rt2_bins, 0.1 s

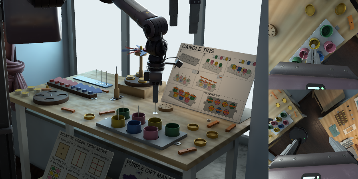R 393 -474 494, 0 0 -100, 0 -100 0, 110. L 491 -44 135, -1 0 -100, -39 -92 0, 2. Base. Camera -74 -1450 665, 31 90 -31, 95 -32 0

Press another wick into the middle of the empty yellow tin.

0 128 128 128 128 128 128 0 127 126 124 128 128 128 255 128 128 128
